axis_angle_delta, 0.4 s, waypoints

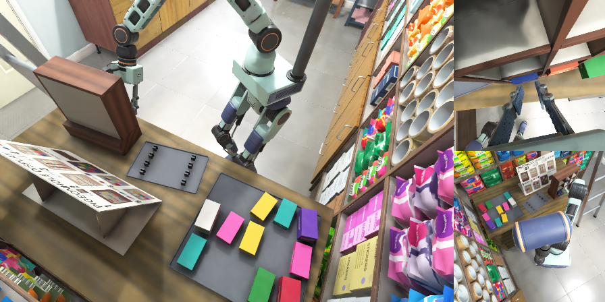R 608 -85 951, 29 23 -93, 61 -79 -1, 31. Base. Camera 669 684 1656, -35 -46 -82, -85 52 7

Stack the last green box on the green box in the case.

position: -5.5 4.4 1.3; rotation: -0.57 0.80 0.16 4.4; gripper: 6.7
base: 0.0 0.0 0.0
